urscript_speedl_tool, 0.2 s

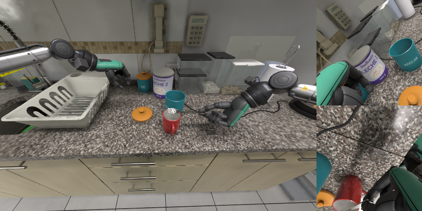R 172 279 301, -95 21 23, 16 97 -20, 0, tips 15 40 124, 17 52 125, 6 45 62, -10 43 56, -22 42 51. L -150 226 425, 23 96 19, -74 30 -61, 12, tips 15 -28 124, 15 -65 126, 7 -44 74, -10 -40 66, -21 -39 60. Camera 1307, 0 63 78, 100 0 0

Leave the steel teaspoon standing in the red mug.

speedl(in_tool([-0.004, -0.031, 0.030, -0.69, 0.11, -0.01]), a=5) # right
rq_move(255) # right
set_thumb([0.000, 0.000, 0.000]) # right
set_index([0.000, 0.000, 0.000]) # right
set_middle([0.000, 0.000, 0.000]) # right
set_ring([0.000, 0.000, 0.000]) # right
set_little([0.000, 0.000, 0.000]) # right
speedl(in_tool([0.000, 0.000, 0.000, 0.00, 0.00, 0.00]), a=5) # left
rq_move(225) # left
set_thumb([0.000, 0.000, 0.000]) # left
set_index([0.000, 0.000, 0.000]) # left
set_middle([0.000, 0.000, 0.000]) # left
set_ring([0.000, 0.000, 0.000]) # left
set_little([0.000, 0.000, 0.000]) # left
